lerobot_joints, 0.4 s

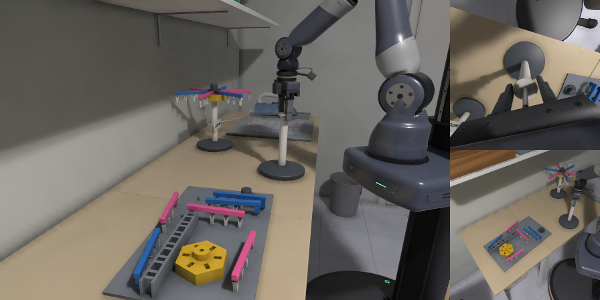R joints 57 24 105 0 52 123, 256 -305 954, 0 1 -100, 2 100 1, 48. Torso joints 508. Base. Camera 745 665 1178, -26 -91 -31, -96 27 0
{"j1.pos": 57.4, "j2.pos": 23.5, "j3.pos": 104.6, "j4.pos": 0.1, "j5.pos": 52.1, "j6.pos": 123.4, "grip.pos": 43, "t1.pos": 507.8, "forward.pos": 0.0, "left.pos": 0.0, "turn_left.pos": 0.0}

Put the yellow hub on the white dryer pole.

{"j1.pos": 57.4, "j2.pos": 22.6, "j3.pos": 104.0, "j4.pos": 0.1, "j5.pos": 53.7, "j6.pos": 123.9, "grip.pos": 48, "t1.pos": 507.9, "forward.pos": 0.0, "left.pos": 0.1, "turn_left.pos": 0.0}
